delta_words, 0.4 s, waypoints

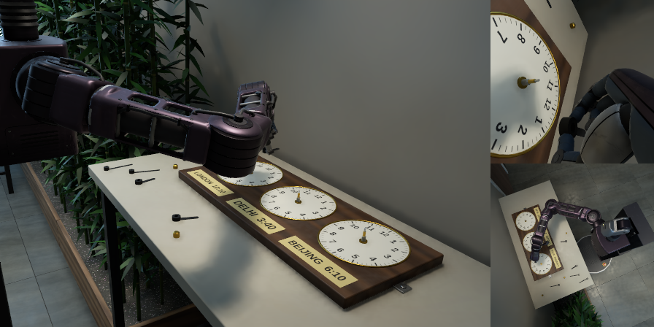R 70 377 1066, 44 89 11, -25 0 97, 7, tips 15 25 90, 15 52 92, 5 37 57, -8 34 51, -18 34 46. Base. Camera 474, 1 36 93, 100 -3 0

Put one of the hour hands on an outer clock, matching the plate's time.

R left 26 down 4 away 30 ccw 23 close 4t500502499i501497499m500500500r500500500l500500500
